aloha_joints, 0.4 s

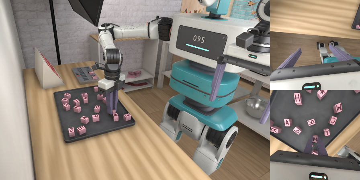R joints 76 54 -88 117 -102 86 138, 394 -219 28, 0 0 -100, -96 -27 0, 19. L joints 105 63 -71 132 118 -109 77, 290 241 255, 0 0 -100, 4 -100 0, 128. Torso joints 387. Base. Camera 810 375 530, -60 -64 -48, -75 66 6
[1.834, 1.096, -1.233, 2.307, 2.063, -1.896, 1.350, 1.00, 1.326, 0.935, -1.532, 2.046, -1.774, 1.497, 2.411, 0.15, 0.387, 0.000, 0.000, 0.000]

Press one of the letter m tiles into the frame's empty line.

[1.835, 1.096, -1.233, 2.307, 2.063, -1.896, 1.351, 1.00, 1.366, 0.950, -1.498, 2.066, -1.722, 1.544, 2.405, 0.00, 0.387, 0.000, 0.000, 0.000]
